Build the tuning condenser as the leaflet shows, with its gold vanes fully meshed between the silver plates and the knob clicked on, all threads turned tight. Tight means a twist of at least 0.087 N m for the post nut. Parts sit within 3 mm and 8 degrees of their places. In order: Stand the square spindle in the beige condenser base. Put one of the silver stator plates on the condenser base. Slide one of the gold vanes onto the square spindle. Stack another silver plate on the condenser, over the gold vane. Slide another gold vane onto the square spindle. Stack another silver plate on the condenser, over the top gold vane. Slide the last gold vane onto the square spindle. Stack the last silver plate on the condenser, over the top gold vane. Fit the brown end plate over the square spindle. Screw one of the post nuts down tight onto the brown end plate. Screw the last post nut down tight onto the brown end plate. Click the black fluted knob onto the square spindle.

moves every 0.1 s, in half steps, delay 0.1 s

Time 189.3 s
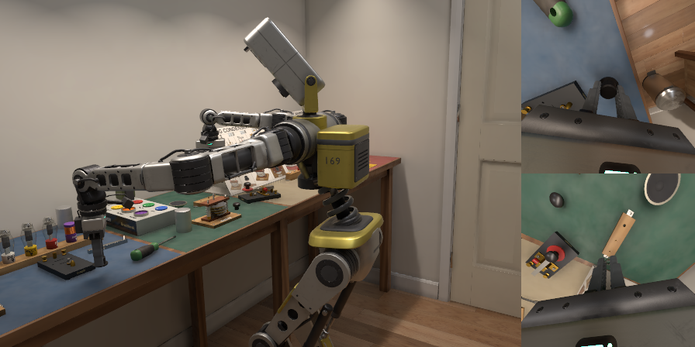C512 R450590700500600500401500489009e519547718 L393610531500600500525500403027e460549503

R501496407499416498500
R501500407497416499500
R501502407497416499500
R501502407499416498500
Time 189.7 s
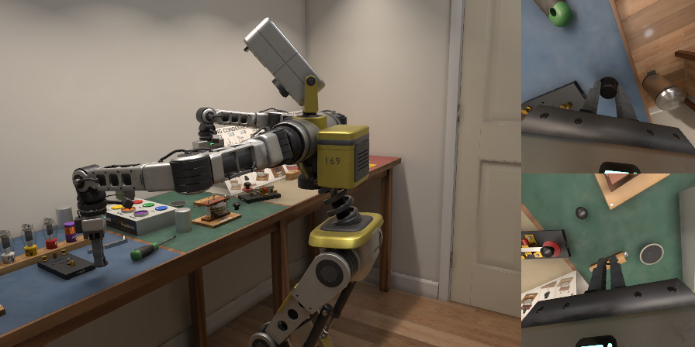C512 R451589680501600500426501433009e513546713 L393610531500600500525500403027e460549503

R501500407499416498500
R502500409497416499500
R502500409497416499500
R501500407499416498500
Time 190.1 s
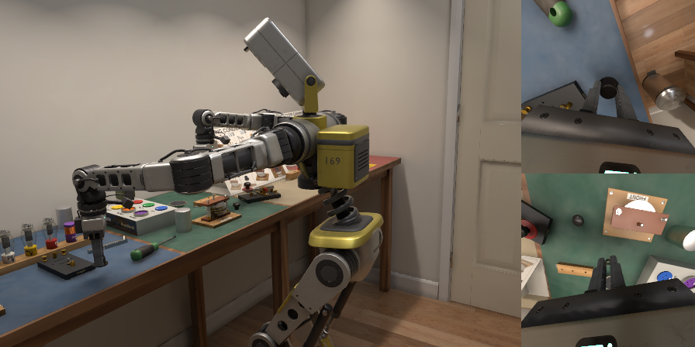C512 R451589660502600500480500402009e505546705 L393610531500600500525500403027e460549503

R499500408500416500500
R500502414500420500500
R502504424500430500500
R502520442499448498500
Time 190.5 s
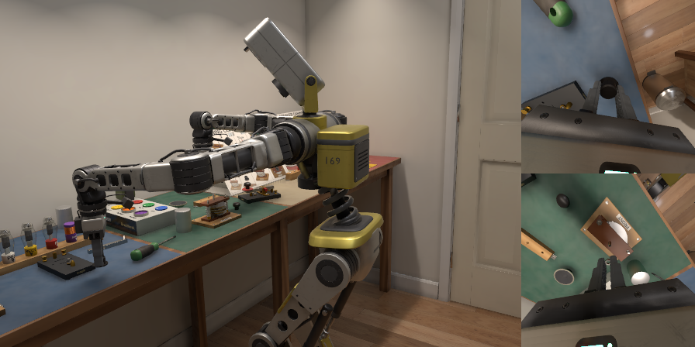C512 R451589640502600501540500409009e497545693 L393610531500600500525500403027e460549503

R500538462500464500500
R499540483498482501500
R500530496
R500518500
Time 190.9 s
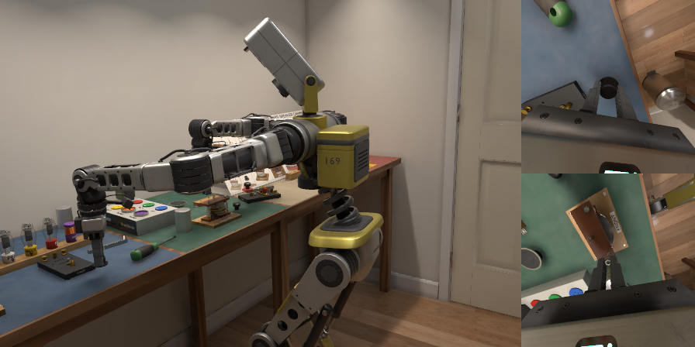C512 R452595631502600502565500424009e494548687 L393610531500600500525500403027e460549503

R500506500
hold
hold
R500508500493500510500
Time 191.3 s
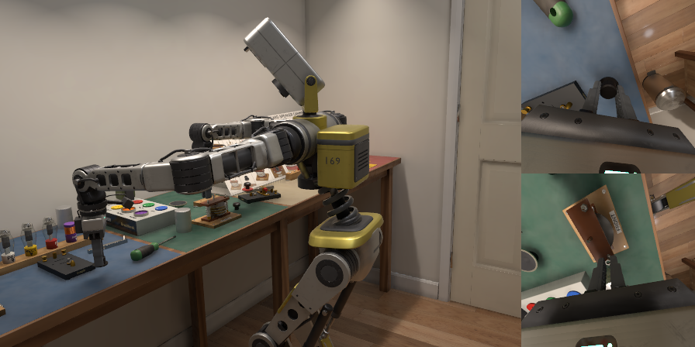C512 R452597631502600501565500424009e494549687 L393610531500600500525500403027e460549503

R501518497488500517500
R502518499490500511500
R500514500495500504500
hold
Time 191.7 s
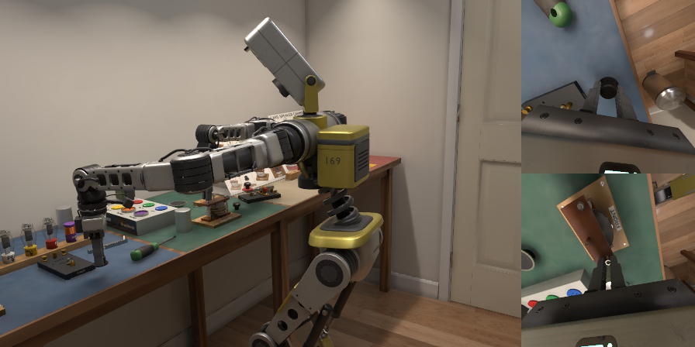C512 R452599631494600495565500424009e497551692 L393610531499600500525500403027e460549503

hold
R500500500
R500488500
R500490500
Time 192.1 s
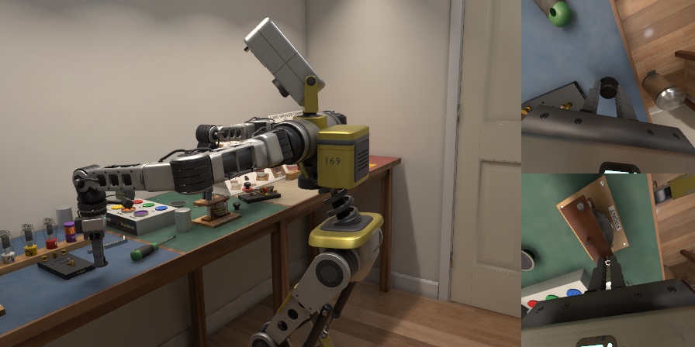C512 R452599631494600495565500424009e497551692 L393610531500600500525500403027e460549503

R502500499
hold
hold
hold
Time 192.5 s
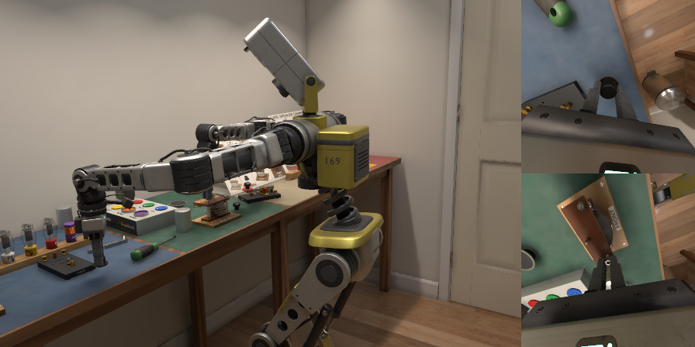C512 R452598631494600495565500424009e497551692 L393610531500600500525500403027e460549503

R497506499
R497510499
R500512500
R500514500
hold
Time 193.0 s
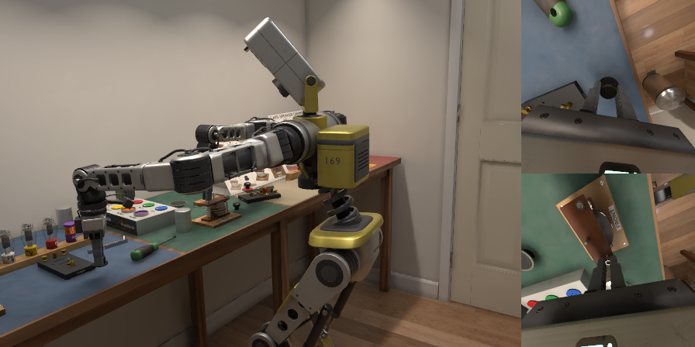C512 R452599631494600495565500424009e497551692 L393610531500600500525500403027e460549503

R500516500
hold
hold
R500500500
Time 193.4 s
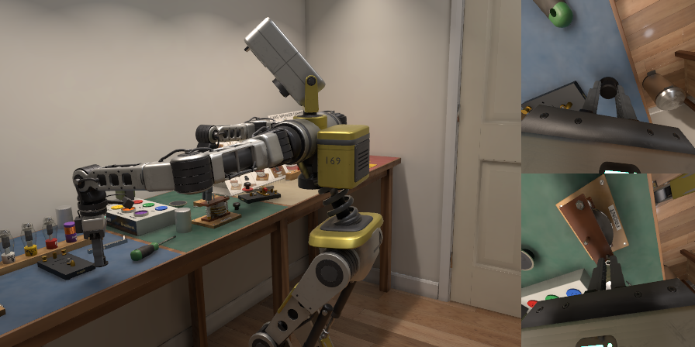C512 R452599631493600495565500424009e497551692 L393610531499600500525500403027e460549503

R500488500
R500490500
R502500499
hold
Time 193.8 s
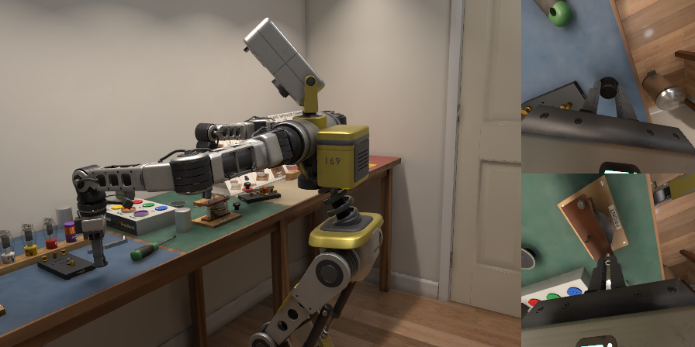C512 R452598631494600495565500424009e496551692 L393610531500600500525500403027e460549503

hold
hold
R501504502493500508500
R501510502488500512500
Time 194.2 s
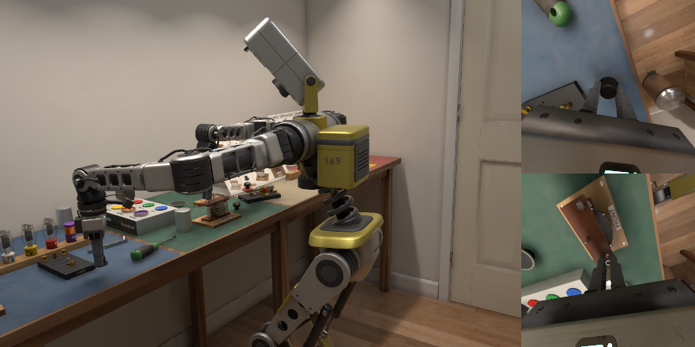C512 R452598631494600495565500424009e497551692 L393610531500600500525500403027e460549503

R501512502492500510500
R500512500497500503500
R500514500
hold
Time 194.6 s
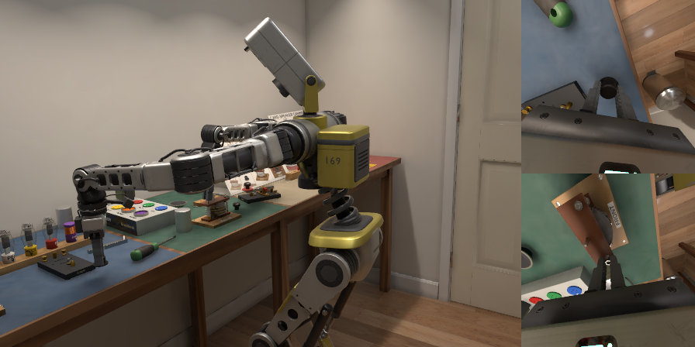C512 R452599631487599489565500424009e499553696 L393610531499600500525500403027e460549503

hold
R500498500
R500488500
hold
R500500500
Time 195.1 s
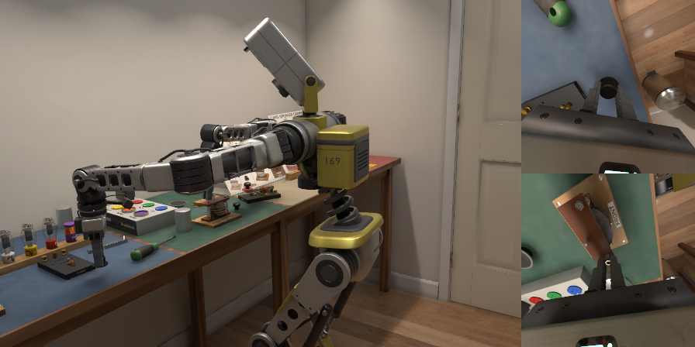C512 R452598631487599489565500424009e499552696 L393610531500600500525500403027e460549503

R500506500
hold
hold
hold
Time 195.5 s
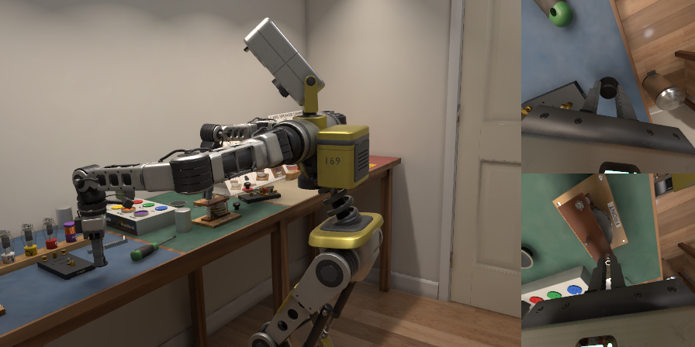C512 R452598631488599489565500424009e499552696 L393610531500600500525500403027e460549503

R500504500
R501508502
R501512502498500501500
R500512500
hold
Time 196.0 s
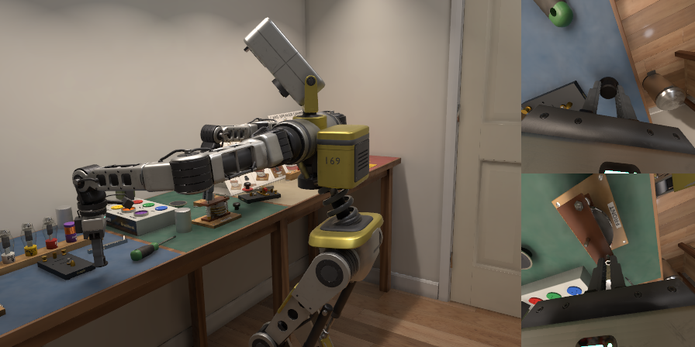C512 R452599631487599489565500424009e499553696 L393610531500600500525500403027e460549503

hold
R500498500
R500486500
R500488500
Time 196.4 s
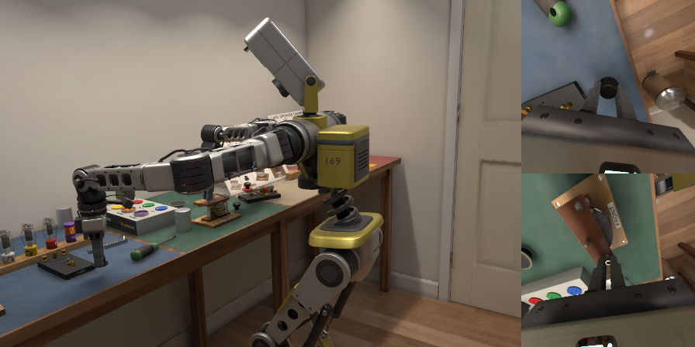C512 R452599631487599489565500424009e499553697 L393610531500600500525500403027e460549503

R502500499
hold
hold
hold
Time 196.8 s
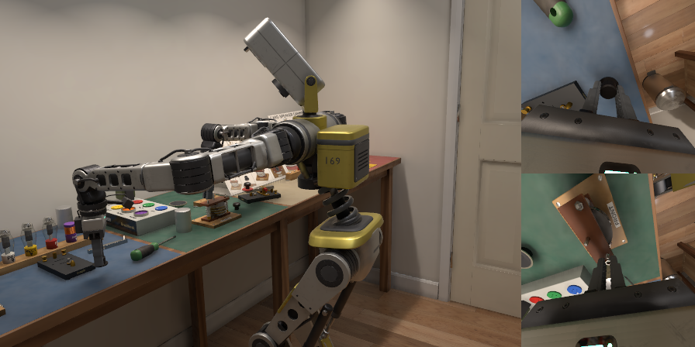C512 R452598631487599489565500424009e499552696 L393610531500600500525500403027e460549503

R501502502
R502504504
R501504502503500501500
R500504500
R500506500500500500500
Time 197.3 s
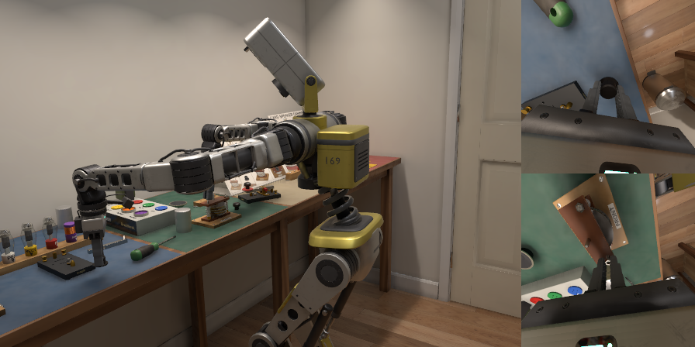C512 R452599631487599489565501424009e499552697 L393610531500600500525500403027e460549503

R500510500
R500508500
hold
hold
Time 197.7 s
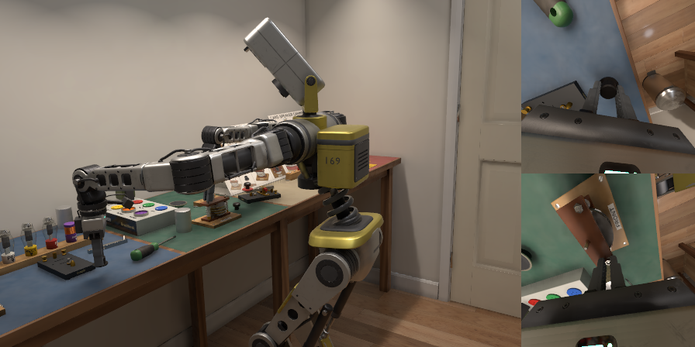C512 R452600631487599489565500424009e500553697 L393610531500600500525500403027e460549503

R500502500
R500506500
R500508500
R500506500500508500500
R500504500500542500500
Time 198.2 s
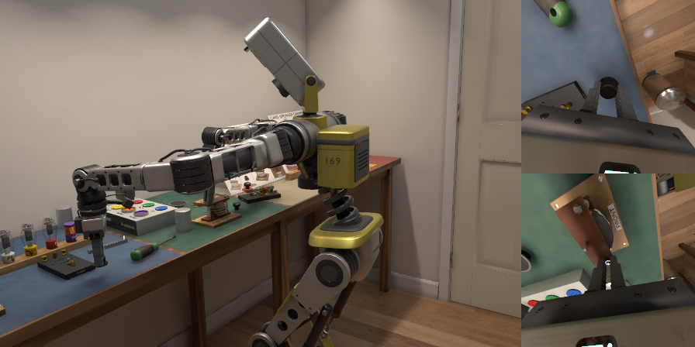C512 R452601631487599489564500423009e500554697 L393610531500600500525500403027e460549503

R500504500500576500500
R500504500500594500500
R500504500501600502500e488506479
R500504500501600502500
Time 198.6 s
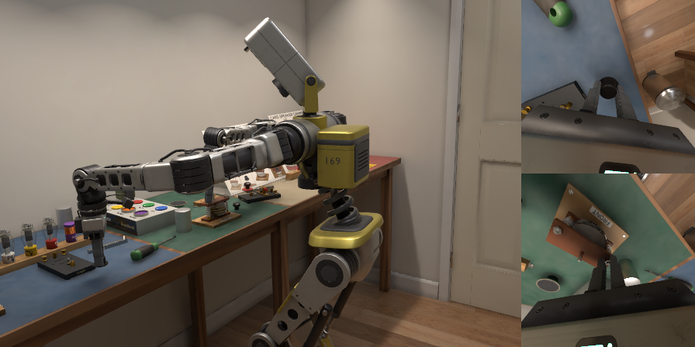C512 R452601631483599498515500401009e498553695 L393610531500600500525500403027e460549503

R500504500500600500500
R500504500500600500500
R500504500500600500500
R500504500500600500500e488490475
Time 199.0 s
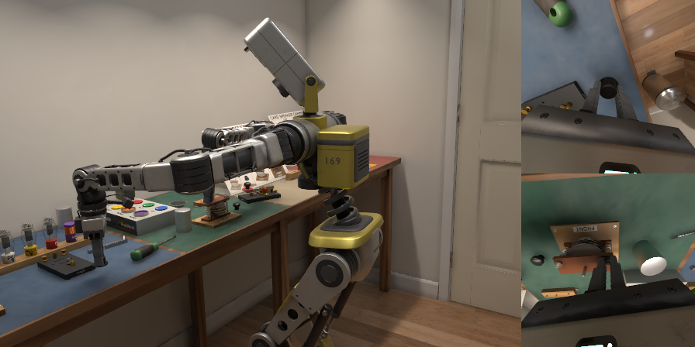C512 R452601631486598510445501417009e495554689 L393610531500600500525500403027e460549503

R500504500501600502500e486468475
R500504500501600502500
R500504500501600502500e490474478
R500504500499600503500
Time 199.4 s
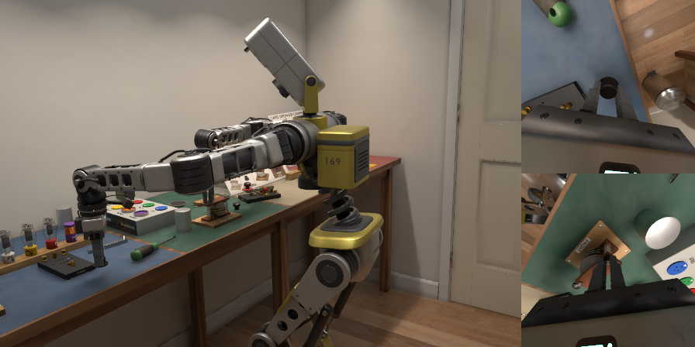C512 R452601631496598517403500476009e493550684 L393610531500600500525500403027e460549503

R500504500499600503500
R500504500500600500500e497500488 Le500500500
R500504500500598500500e497484495
R500504500501598502500
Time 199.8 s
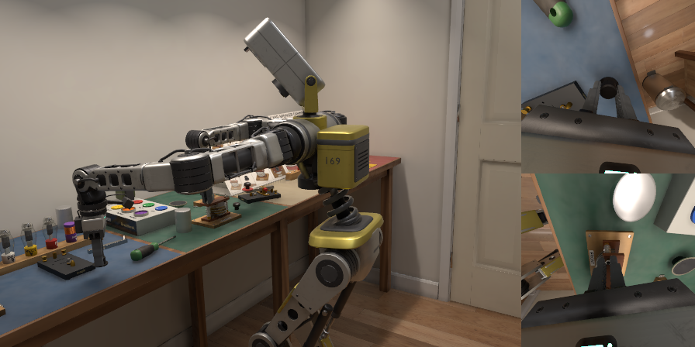C512 R452601631509598516412500547009e491548680 L393610531500600500525500403027e460549503

R500504500501600502500
R500504500501600502500
R500504500501598502500
R500504500499598503500
